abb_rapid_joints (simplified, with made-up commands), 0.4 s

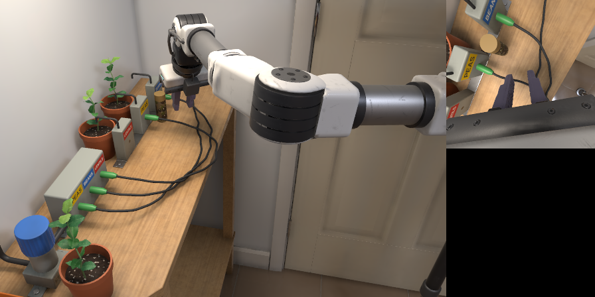R joints -29 97 95 90 86 65 -7, 821 -215 79, 20 -27 -94, -81 -58 -1, 25. Torso joints 633. Camera 563 657 626, 14 -78 -60, -98 -18 0
MoveAbsJ [-28.9,97.2,94.9,90.3,85.7,65.4,-6.9], v10, fine, tool0;
g_MoveTo 24.6;
Set_torso [633.2];

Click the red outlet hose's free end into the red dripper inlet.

MoveAbsJ [-12.4,92.9,93.3,73.7,81.4,67.9,14.8], v300, fine, tool0;
